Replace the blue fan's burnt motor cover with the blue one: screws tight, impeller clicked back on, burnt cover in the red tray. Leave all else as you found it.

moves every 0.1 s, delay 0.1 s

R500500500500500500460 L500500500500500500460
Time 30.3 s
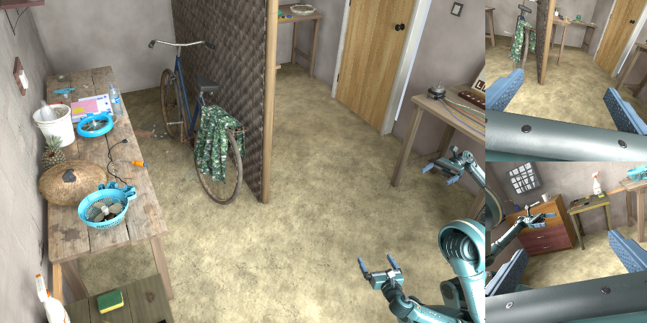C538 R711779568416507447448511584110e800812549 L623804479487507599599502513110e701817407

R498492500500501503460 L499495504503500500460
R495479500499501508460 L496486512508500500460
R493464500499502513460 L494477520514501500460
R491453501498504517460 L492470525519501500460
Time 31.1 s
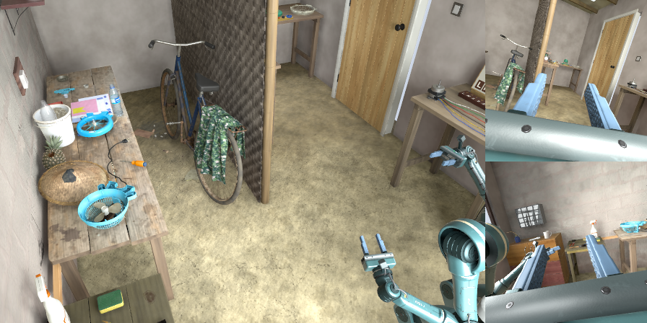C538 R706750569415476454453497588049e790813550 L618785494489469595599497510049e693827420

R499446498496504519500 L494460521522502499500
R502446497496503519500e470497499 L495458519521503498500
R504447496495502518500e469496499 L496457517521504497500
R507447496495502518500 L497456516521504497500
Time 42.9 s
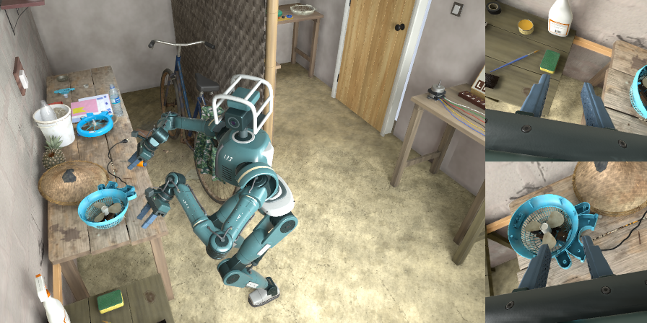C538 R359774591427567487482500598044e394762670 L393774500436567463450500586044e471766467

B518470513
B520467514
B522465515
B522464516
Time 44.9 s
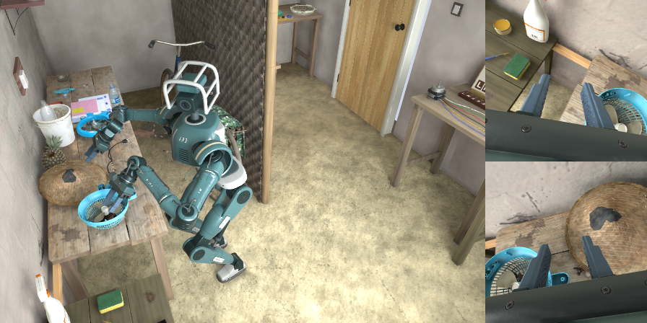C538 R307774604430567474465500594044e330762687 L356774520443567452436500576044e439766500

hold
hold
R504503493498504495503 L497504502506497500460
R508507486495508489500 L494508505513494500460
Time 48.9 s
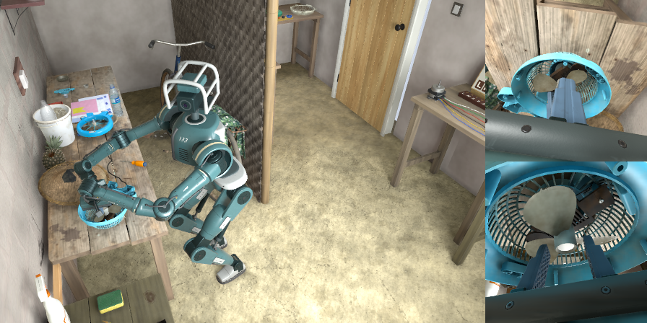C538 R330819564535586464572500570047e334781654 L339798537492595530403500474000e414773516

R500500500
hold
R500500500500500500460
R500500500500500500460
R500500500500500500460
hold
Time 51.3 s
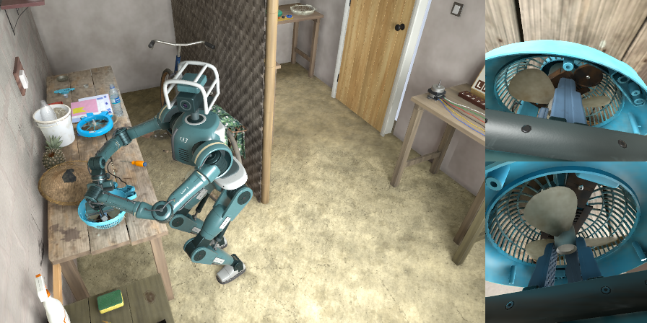C538 R329819563510587451598500520027e333784664 L332823554491595530404500471000e410786525

L499503503
L500501501
hold
hold
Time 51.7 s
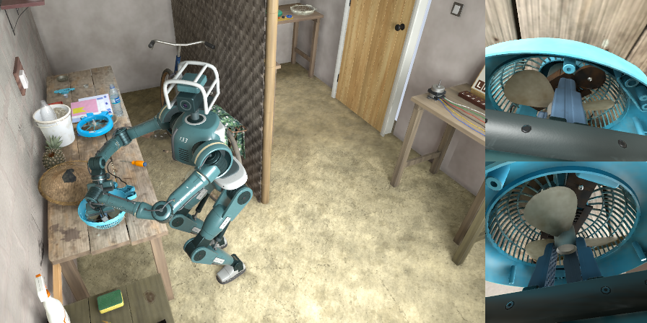C538 R329819563510587451598500520027e333784664 L332825556491595530404500471000e410786526

hold
L500501500
L500503500
L500505500
L500505500
L500504500
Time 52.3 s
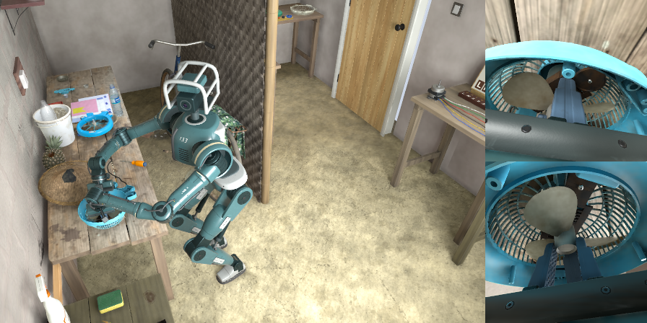C538 R329819563510587451598500520027e333784664 L332826556491595530404500471000e410787526

L500504500
L500500500
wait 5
L501503500
L501506500
R500499500 L502509500
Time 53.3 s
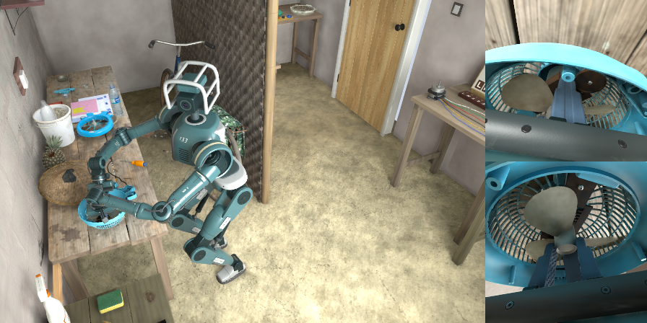C538 R329819563510587451598500520027e333784664 L332827555491595530404500471000e410787526

R500497500 L502512500
R500495500 L502514500
R500493500 L502515500
R500491500 L503517500
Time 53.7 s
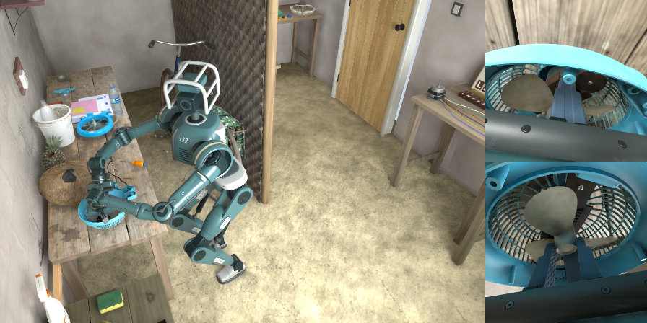C538 R329819563509587451598500520027e333784664 L332827555490595530404499471000e410788526

R500488500
R500486500 L503518500
R499483499
R499482499
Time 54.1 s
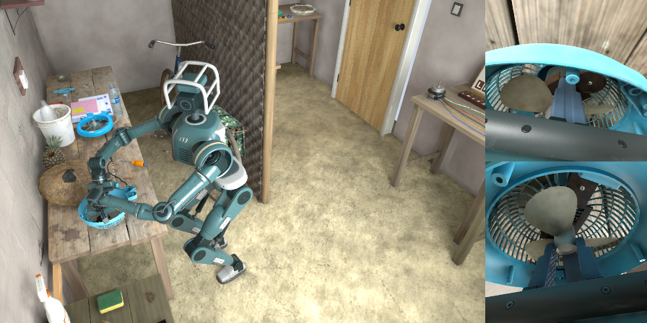C538 R330818564509588453598500520027e333783663 L332827556489595530404498471000e411788526

R498480499
hold
hold
hold
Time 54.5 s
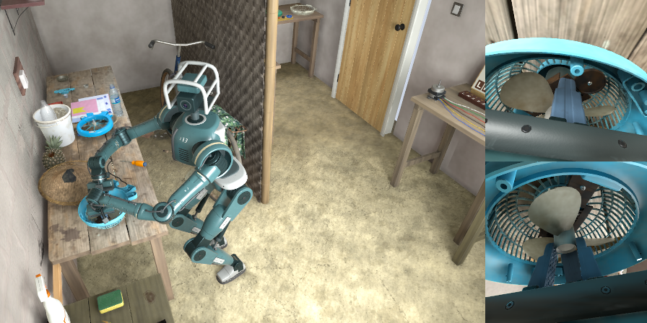C538 R330817563510588453598500520027e333783662 L332827556489595530404498471000e411788526

R497483500 L503519499
R497481500 L503521499
R497480500 L504522499
R498491501 L504524499
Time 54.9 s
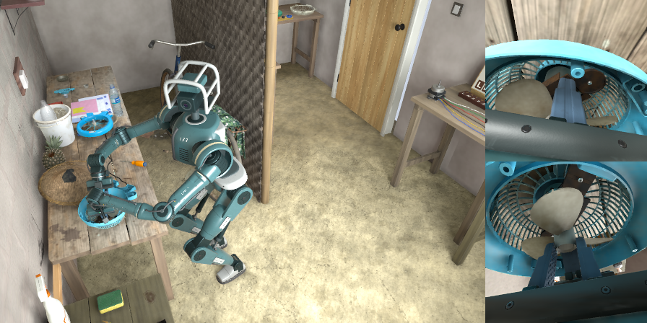C538 R330813564510587452598500520027e333782663 L331827557489595531404498471000e411788526

R498496499 L505525496
R498499499 L505526496
R498500499 L505527496
hold
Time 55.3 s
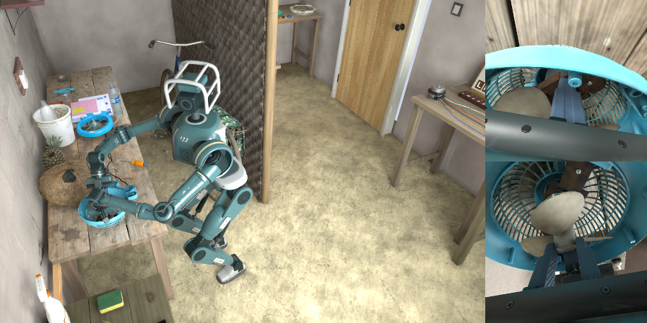C538 R330811564509587451598501520027e332781663 L332827557488594531404497471000e411788526

hold
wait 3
R497502497
R497503497
hold
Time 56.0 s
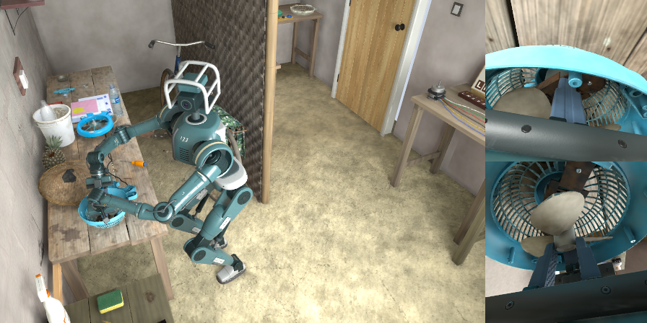C538 R330811564510587451598500520027e332780663 L332827557488594531404497471000e411788526

hold
L505520495
R498502498 L505512495
R498498498 L505500494
R498493499 L505488493
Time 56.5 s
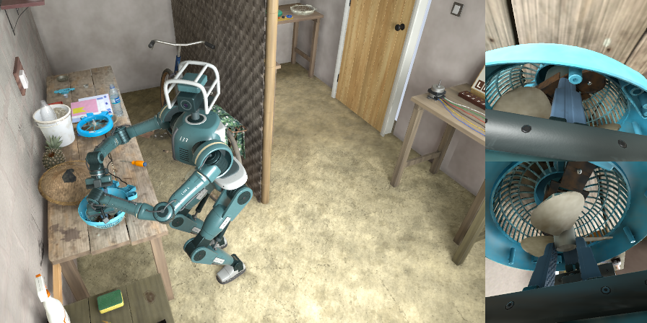C538 R329811563510586451598500520027e332781663 L332827556489594531404498471000e411788526

R497486500 L503476495
R498483501 L501470497
R499482500 L500469497
R502481502500499500500 L501468494
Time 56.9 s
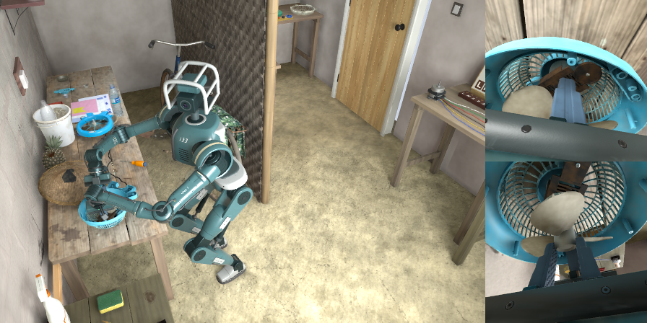C538 R329806563510587451598500520027e332778662 L333819554491595530404500471000e410785524

R507483514501494501500 L505464488
R512486527502488501500 L509460481500501501540
R518492539503483501500 L514458478501504504540e511481482
R522499547503479501500 L520458481503508507540e520481476
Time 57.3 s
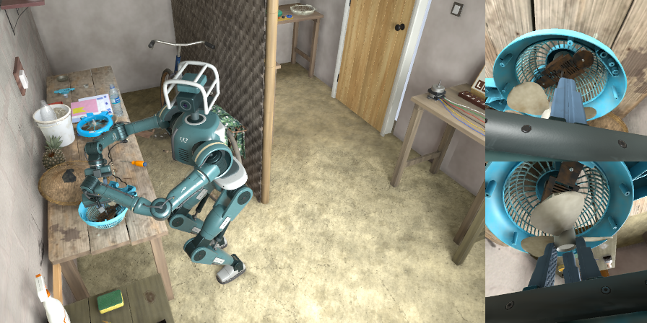C538 R332799569513587453596501528027e331775665 L335803549490595529404499471003e410777521

R524503551502477501500 L525464493504515513540e527491475
R525503552502477500500 L527470506505520519534e531504478
R525503553502477499500 L527476512505521522500e534513481
R524503552501476499500 L527478514504521523500
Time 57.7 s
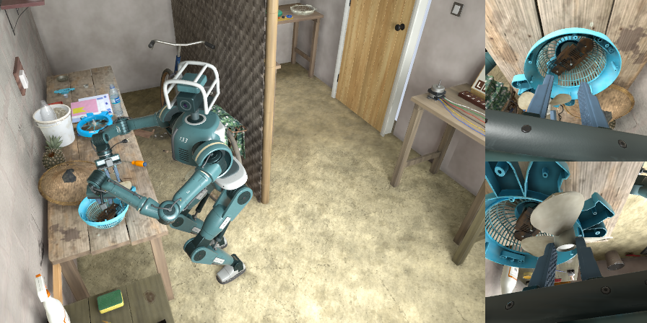C538 R342798589525589462582501557027e331776681 L345787545480590538402482490039e420774511

R524503552500476498500 L527479515503521524500
R524503552500477498500e510497539 L527478515502520525500
R524504552499477498500 L527478514501519525500
R523509548499479497500 L527478514500518526500
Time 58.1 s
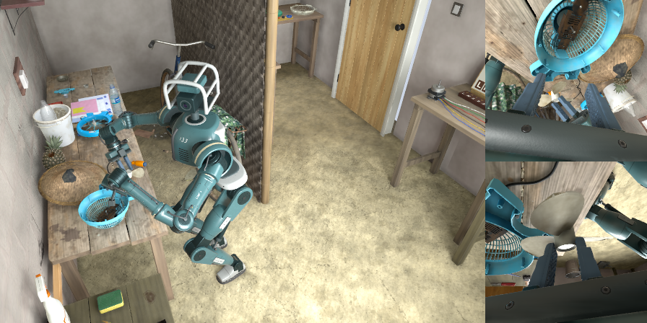C538 R352799611538589473559500581027e335776697 L356778551463578551416449517055e434780505

R516526534499485497500 L527478514499516527500
R508542517499492498500 L527479513498515526500
R503548506500497499500 L523482511498512523500
R500547502 L517486509498509518500
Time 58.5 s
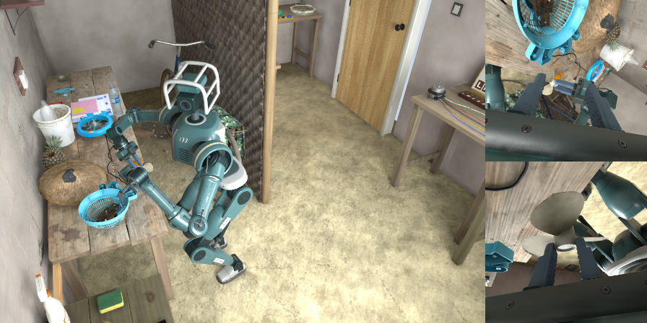C538 R360812626546586480539500592027e342780710 L370767558448559562453420537055e450787503

R499540500 L510492505499505510500
R500533500 L503497502
R500525500
R500517500
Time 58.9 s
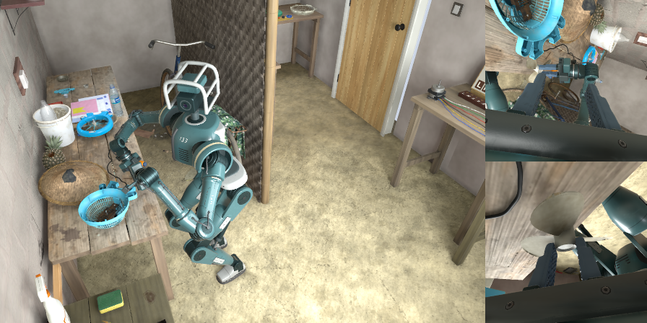C538 R360827626546587481539500592027e344784711 L373764559445553565466415540055e452789503

R500508500
R500503500
hold
hold
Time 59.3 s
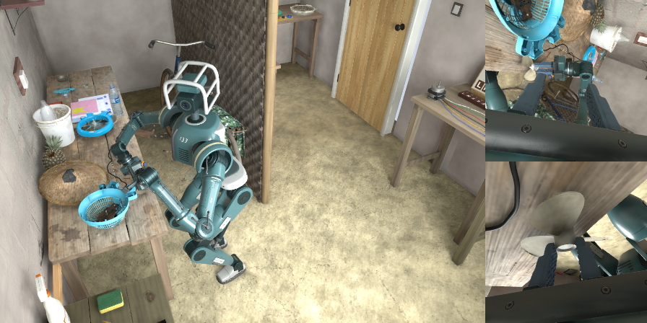C538 R360832626546587481539500592027e345785711 L373764560445553565466415540055e452789503

hold
hold
R501499500
R501498501
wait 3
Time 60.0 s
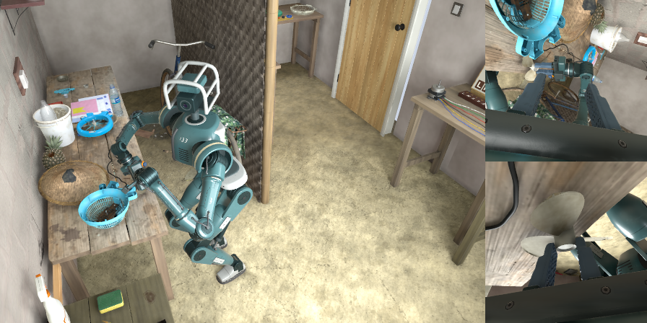C538 R360831627546587481539500592027e345785712 L373764560445553565466415540055e452789503

hold
R500501500
R500502500
R500503500
R500503500
R500500500
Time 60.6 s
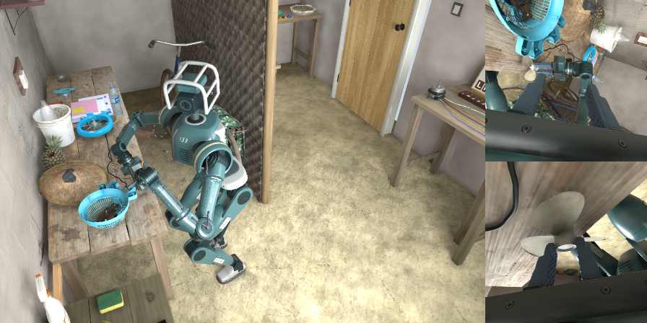C538 R360832627546587481539500592027e345785712 L373764560445553565466415540055e452789503

hold
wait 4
R500500500500500500519
hold
hold
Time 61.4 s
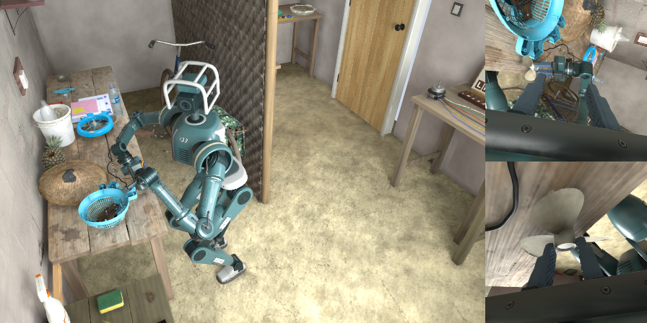C538 R360832627546587481539500592039e345785712 L373764560445553565466415540055e452789503

hold
hold
hold
hold
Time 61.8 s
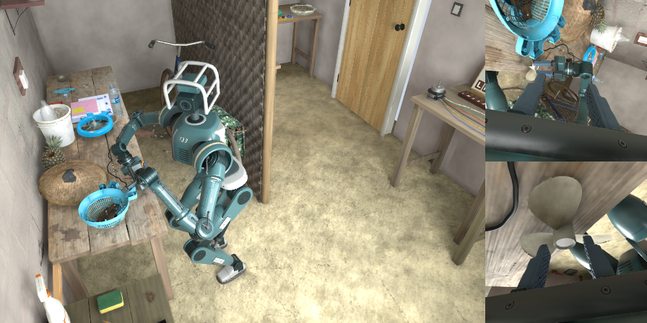C538 R360832627546587481539500592046e345785712 L373764560445553565466415540055e452789503

R500490500
R500478500
R499467503
R496463508500499501497
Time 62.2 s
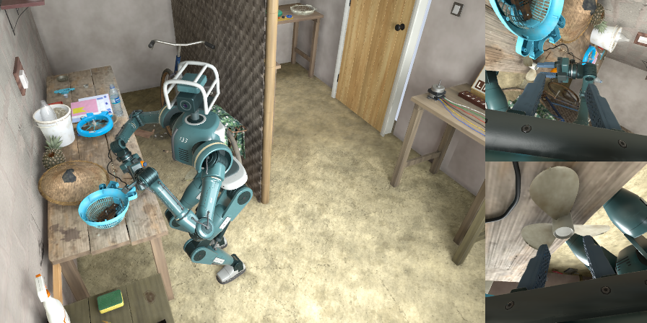C538 R360826627546587481539500592046e344784712 L373764560445553565466415540055e452789503

R488469520501498503500
R480479533502497504500
R475489541502497505500
R473495544502497506500
